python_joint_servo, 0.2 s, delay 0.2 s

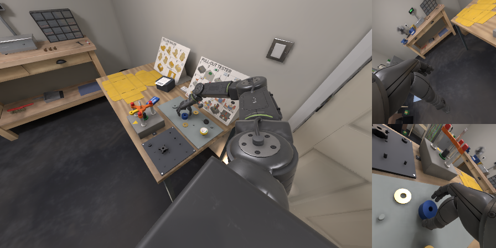R joints 67 73 -95 66 136 -43 -73, 501 -487 28, 0 0 -100, 77 64 0, 54, tips 12 6 105, 20 73 105, 6 73 106, -8 34 55, -18 33 50. L joints 136 54 -119 118 84 -68 64, 502 201 342, 0 0 -100, -100 0 0, 81, tips 13 10 103, 18 -89 104, 3 -90 105, -11 -90 102, -24 -88 86. Torso joints 735. Base. Head -48 49. Camera 106 -59 595, 44 -49 -75, -74 -67 0
right.servo_j([1.168, 1.269, -1.661, 1.149, 2.376, -0.749, -1.281])
right.gripper.move(0.054)
right.move_thumb(0.012, 0.006, 0.105)
right.move_index(0.020, 0.073, 0.105)
right.move_middle(0.006, 0.073, 0.106)
right.move_ring(-0.008, 0.034, 0.055)
right.move_little(-0.018, 0.033, 0.050)
left.servo_j([2.372, 0.943, -2.081, 2.063, 1.467, -1.190, 1.118])
left.gripper.move(0.081)
left.move_thumb(0.013, 0.010, 0.103)
left.move_index(0.018, -0.089, 0.104)
left.move_middle(0.003, -0.090, 0.105)
left.move_ring(-0.011, -0.090, 0.102)
left.move_little(-0.024, -0.088, 0.086)
torso.move(0.735)
base.move(0.000, 0.000, 0.000)
head.move(-0.838, 0.847)

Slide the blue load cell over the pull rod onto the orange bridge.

right.servo_j([1.141, 1.254, -1.653, 1.127, 2.395, -0.739, -1.307])
right.gripper.move(0.040)
right.move_thumb(0.013, 0.013, 0.105)
right.move_index(0.020, 0.064, 0.105)
right.move_middle(0.006, 0.064, 0.106)
right.move_little(-0.017, 0.033, 0.050)
left.servo_j([2.373, 0.943, -2.081, 2.064, 1.466, -1.190, 1.119])
head.move(-0.837, 0.846)
